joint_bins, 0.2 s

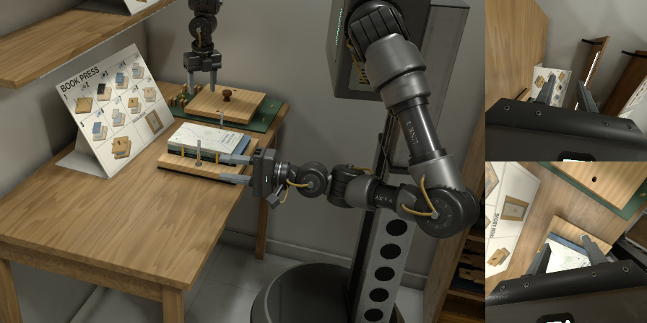R joints 103 21 -127 105 -58 3 -127, 502 -198 182, 1 -4 -100, -88 -48 1, 62. L joints -35 38 -24 131 31 -4 106, 378 295 198, 99 -16 -5, 5 1 100, 40. Torso joints 825. Base. Camera 294 1355 854, 3 -86 -51, -100 -7 6

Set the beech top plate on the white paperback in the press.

118 146 134 131 111 115 139 143 127 129 128 129 128 128 128 92 127 128 128 128
